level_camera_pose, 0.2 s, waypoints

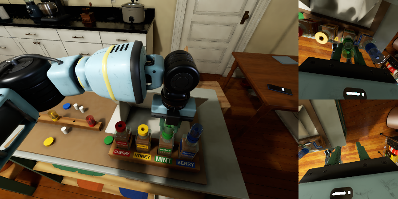R 438 254 204, 0 100 0, 99 0 -16, 49. L 64 354 225, 0 100 -1, 99 0 -15, 33. Base. Head -1 45. Camera 576, 0 71 71, 100 0 0
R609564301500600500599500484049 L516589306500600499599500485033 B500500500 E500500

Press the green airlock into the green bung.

R610564301500600499599500484049 L516588306499600500599500485047 E502499
